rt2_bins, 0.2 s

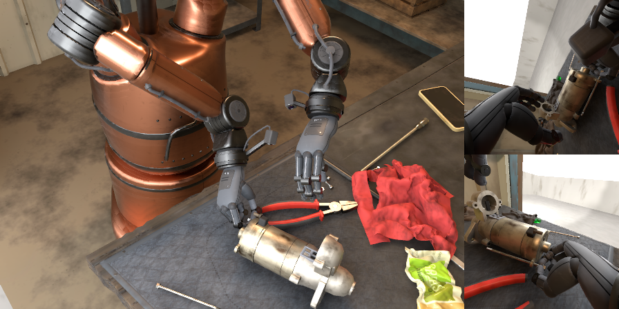R 612 -169 19, 60 21 -77, 33 -94 0, 0, tips 15 35 89, 16 47 91, 6 36 56, -8 34 50. L 682 -98 141, 44 -10 -89, -32 91 -26, 58, tips 12 -4 104, 18 -75 105, 3 -75 105, -10 -75 102. Camera 1033 -566 750, -56 46 -69, 63 78 0

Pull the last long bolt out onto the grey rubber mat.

0 121 125 128 128 128 128 253 128 129 127 128 127 127 128 128 127 128 128 127 128 128 128 128 128 128 70 128 128 128 128 128 128 128 128 128 128 128 128
